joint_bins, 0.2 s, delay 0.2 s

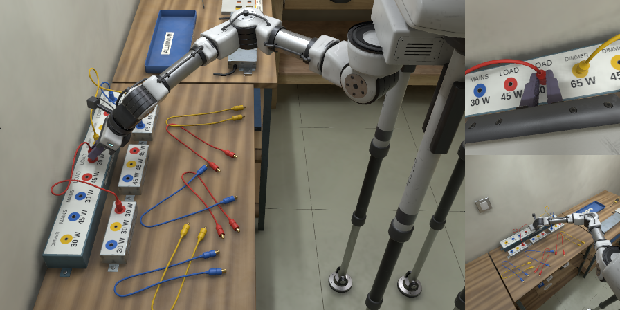R joints 43 91 -101 92 54 -55 63, 931 21 899, 65 0 -76, 1 -100 1, 14. Torso joints 661. Base. Camera 516 976 1804, 3 -73 -69, -100 -4 -1

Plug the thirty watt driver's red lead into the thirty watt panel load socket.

127 125 127 125 126 129 128 1 128 128 128 128
